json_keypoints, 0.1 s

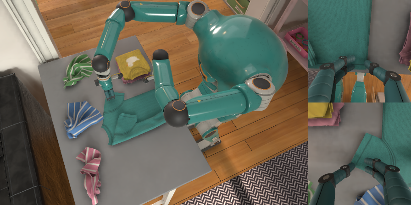R 595 -152 724, 0 -1 -100, 0 100 -1, 21, tips 0 -20 146, 12 19 146, -12 19 147. L 358 -81 724, 0 1 -100, 0 -100 -1, 21, tips 0 19 145, 12 -18 146, -12 -19 147. Base. Camera 662 507 1740, -21 -45 -87, -91 41 2
{"right": {"points": [595.5, -150.2, 844.3, 595.2, -172.4, 724.5, 595.3, -131.1, 724.0], "thumb": [0.0, -19.6, 145.6], "index": [11.5, 18.6, 146.2], "middle": [-11.5, 19.0, 146.5]}, "left": {"points": [357.7, -81.5, 844.0, 357.6, -101.5, 723.9, 357.5, -60.3, 724.1], "thumb": [0.0, 19.4, 145.1], "index": [11.5, -18.4, 146.1], "middle": [-11.5, -19.3, 146.7]}, "base": [0.0, 0.0, 0.000]}

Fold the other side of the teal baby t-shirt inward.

{"right": {"points": [595.3, -150.2, 837.2, 595.2, -172.6, 717.5, 595.3, -130.9, 717.0], "thumb": [0.0, -19.9, 145.6], "index": [11.5, 18.1, 146.1], "middle": [-11.5, 18.7, 146.7]}, "left": {"points": [357.6, -81.5, 838.0, 357.6, -101.7, 717.9, 357.5, -60.1, 718.1], "thumb": [0.0, 19.7, 145.2], "index": [11.5, -18.7, 146.2], "middle": [-11.5, -19.2, 146.3]}, "base": [-0.3, 0.2, 0.000]}
